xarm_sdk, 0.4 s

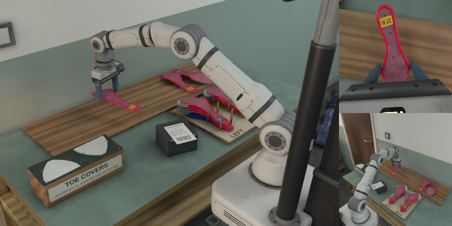R 741 173 105, 3 -4 -100, -22 97 -4, 78. Base. Camera -419 921 833, 63 -59 -51, -68 -73 1
arm.set_servo_cartesian([741.0, 173.0, 105.2, -177.6, 1.1, -167.0])
arm.set_gripper_position(606)
base.move(0.0, 0.0, 0.0)

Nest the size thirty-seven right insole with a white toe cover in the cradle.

arm.set_servo_cartesian([693.4, 234.0, 130.0, -178.8, 4.7, -123.8])
arm.set_gripper_position(600)
base.move(0.1, 0.0, 0.0)
